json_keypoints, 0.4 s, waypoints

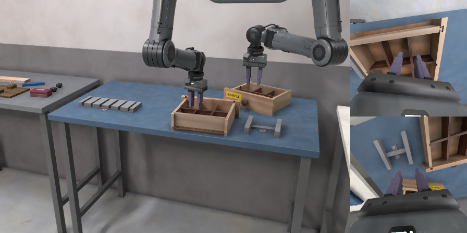R 238 -113 212, 4 -3 -100, 42 91 -1, 36. L 243 143 103, 1 0 -100, 61 79 0, 33. Base. Camera -1285 261 654, 93 -2 -37, -2 -100 -1
{"right": {"points": [234.0, -109.9, 331.8, 226.6, -138.7, 212.2, 249.9, -87.7, 211.7]}, "left": {"points": [242.2, 143.0, 223.1, 259.2, 163.7, 103.2, 227.1, 121.6, 103.0]}, "base": [0.0, 0.0, 0.000]}

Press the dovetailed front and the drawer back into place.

{"right": {"points": [269.1, -70.0, 316.4, 270.5, -100.9, 197.2, 277.3, -45.3, 196.0]}, "left": {"points": [226.5, 138.9, 223.2, 249.1, 153.7, 103.3, 205.8, 123.2, 103.1]}}
